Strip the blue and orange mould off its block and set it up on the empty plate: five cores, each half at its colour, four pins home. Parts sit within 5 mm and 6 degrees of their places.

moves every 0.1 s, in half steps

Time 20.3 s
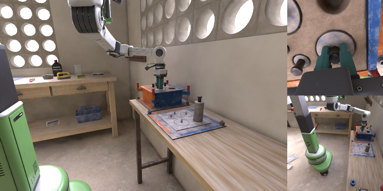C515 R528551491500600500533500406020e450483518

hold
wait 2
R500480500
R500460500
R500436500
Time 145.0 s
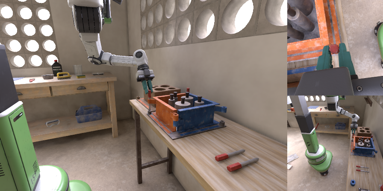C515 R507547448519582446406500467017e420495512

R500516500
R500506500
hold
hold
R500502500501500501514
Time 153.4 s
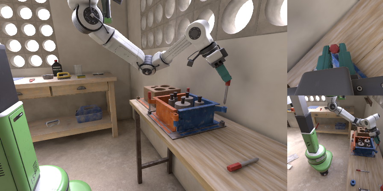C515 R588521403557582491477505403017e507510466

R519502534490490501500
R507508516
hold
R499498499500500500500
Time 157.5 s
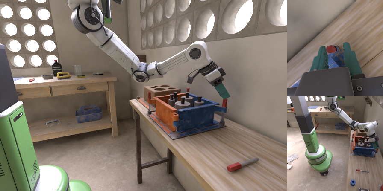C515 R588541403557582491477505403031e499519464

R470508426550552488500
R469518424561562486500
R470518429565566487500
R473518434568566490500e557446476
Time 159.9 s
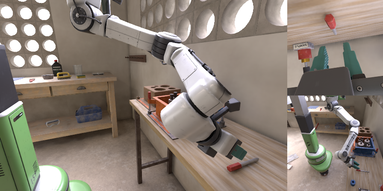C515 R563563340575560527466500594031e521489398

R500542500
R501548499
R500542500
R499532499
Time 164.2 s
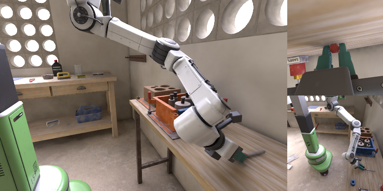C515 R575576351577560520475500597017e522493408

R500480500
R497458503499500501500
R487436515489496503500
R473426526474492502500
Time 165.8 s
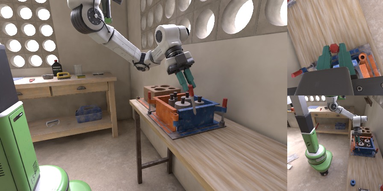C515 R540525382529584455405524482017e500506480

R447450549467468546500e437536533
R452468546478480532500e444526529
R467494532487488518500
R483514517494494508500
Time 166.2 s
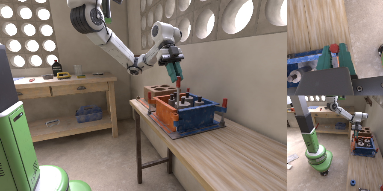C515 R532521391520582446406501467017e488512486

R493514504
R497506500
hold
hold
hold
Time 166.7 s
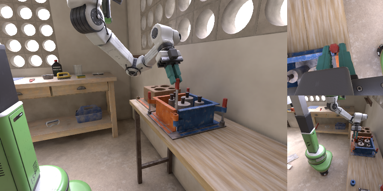C515 R531522391519582446406500467017e486514486

R500512500
R500526500499500501500
R499532499
R497528500
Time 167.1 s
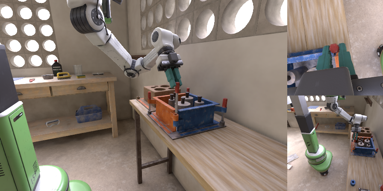C515 R531527391519582446406499467017e482517486

R499524501
R501520501
R500512500
hold
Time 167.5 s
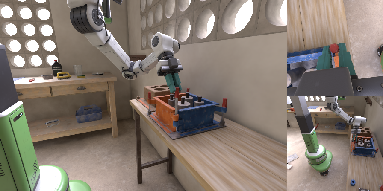C515 R531531391519582446406499467017e480519485

hold
hold
R500516500
R500534500
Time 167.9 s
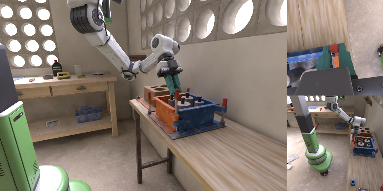C515 R531534391519582446406500467017e479519485

R500550500
R500556500
R500554500
R500542500
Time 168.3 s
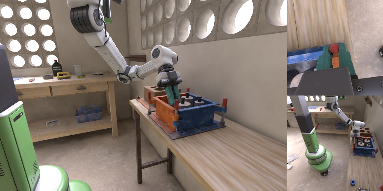C515 R531544391519582445406500467017e472524484

R499534501
R499528501
R499516499
hold
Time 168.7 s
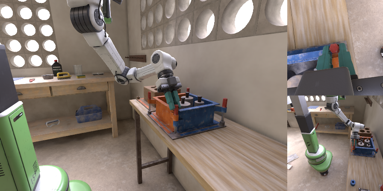C515 R531549391519581445406500467017e469526483

hold
R500504500501500501514
hold
hold
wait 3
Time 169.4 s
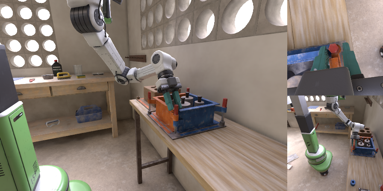C515 R531550391518582446406499467030e469526483

hold
hold
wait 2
R503478503501500499520
R501454504501496501500
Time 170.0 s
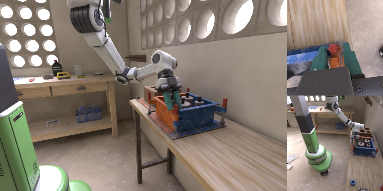C515 R531548391519582446406499467031e470526483

R496434513504482516500e544474508
R491424522508466531500e558466505
R489428532513448543500e566460500
R488436537516436548500e569454500
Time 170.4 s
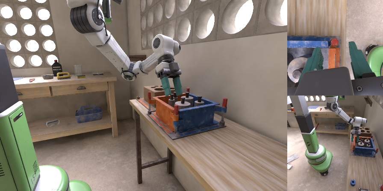C515 R530534395514588454418484446050e481519484

R488442539517430550500e577422520
R487444541520426547500e581382541
R485444542525424543500e577354548
R485442542528422540500e566344539
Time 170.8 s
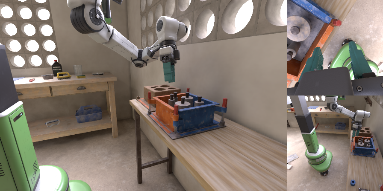C515 R527522404502596472464475410050e497497491

R485442542529422536500e552350525
R485442542529424530500e536360515
R487446541526436522500e518380516
R488452539521450516500e505418509
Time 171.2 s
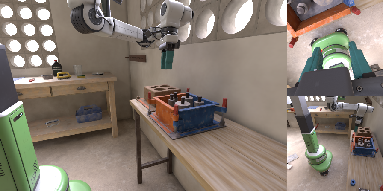C515 R524510413490599491520493402050e505467496

R491474531513470510500e494462511
R494496520507488504500e491492511
hold
R499502501500500500500
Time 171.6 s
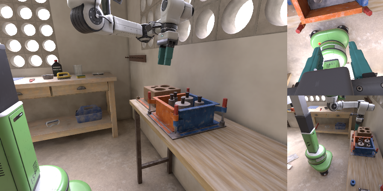C515 R523507418487599496533500406050e504462497

R500500500
hold
hold
hold
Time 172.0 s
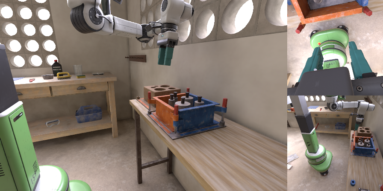C515 R523507418487599495533500406050e504462497

hold
hold
hold
hold
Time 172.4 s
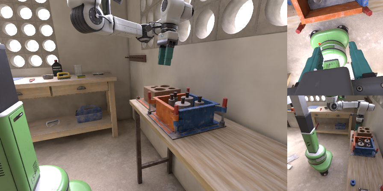C515 R523507418487599495533500406050e504462497

hold
hold
hold
hold
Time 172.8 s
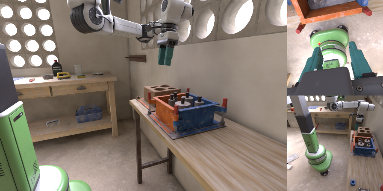C515 R523507418487599495533500406050e504462497

done
